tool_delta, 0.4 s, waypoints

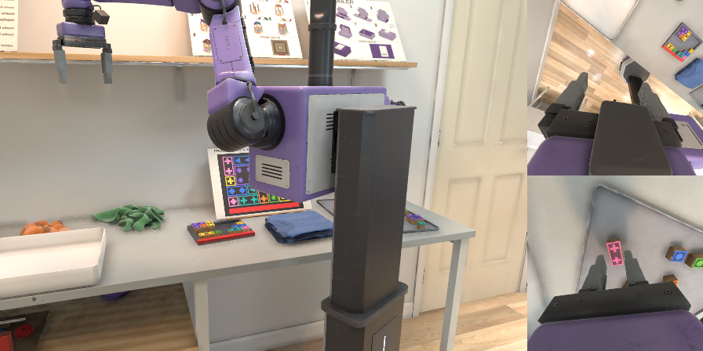R 488 469 1664, 0 100 0, 68 0 -73, 34. L -429 -13 949, 0 100 0, 72 0 69, 94. Base. Camera 526, 0 23 97, 100 0 0

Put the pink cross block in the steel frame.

R500500527 L500500500 B500500500
